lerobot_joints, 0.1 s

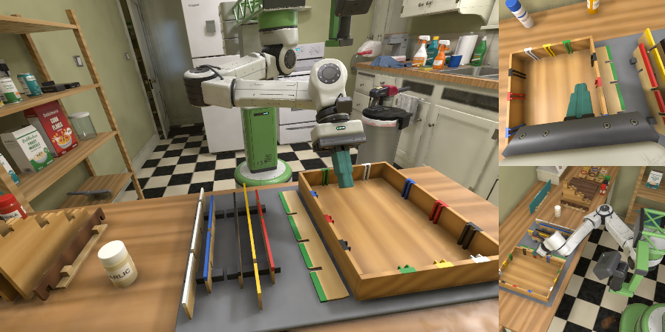R joints 60 85 -98 126 44 -77 -102, 896 -47 983, 61 -7 -79, -10 -99 1, 0. Torso joints 387. Base. Camera 1243 -296 1247, -87 14 -47, 20 98 -8
{"j1.pos": 59.6, "j2.pos": 85.2, "j3.pos": -98.5, "j4.pos": 125.8, "j5.pos": 44.1, "j6.pos": -76.8, "j7.pos": -101.6, "grip.pos": 0, "t1.pos": 386.5, "forward.pos": 0.0, "left.pos": 0.0, "turn_left.pos": 0.0}

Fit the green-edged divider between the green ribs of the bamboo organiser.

{"j1.pos": 60.3, "j2.pos": 88.7, "j3.pos": -94.8, "j4.pos": 119.1, "j5.pos": 63.5, "j6.pos": -76.7, "j7.pos": -111.7, "grip.pos": 43, "t1.pos": 386.5, "forward.pos": 0.0, "left.pos": 0.0, "turn_left.pos": 0.0}
